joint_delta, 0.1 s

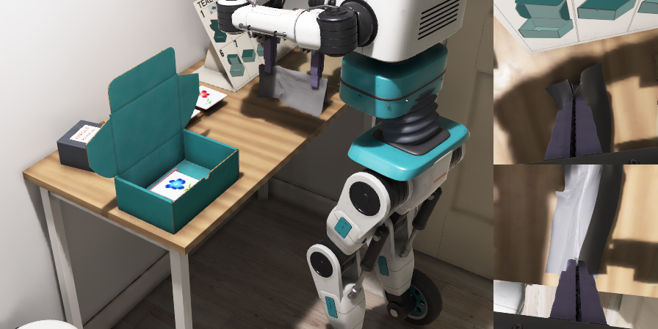R joints 77 21 -93 118 -104 89 -92, 321 -32 82, 0 0 -100, 17 -99 0, 2. L joints 82 8 -93 77 -97 84 -101, 483 -3 81, 0 1 -100, 17 -98 0, 2. Torso joints 373. Base. Camera -884 1458 1106, 58 -58 -57, -71 -71 0

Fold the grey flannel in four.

R522507522513533517491498 L520504513510515520514498
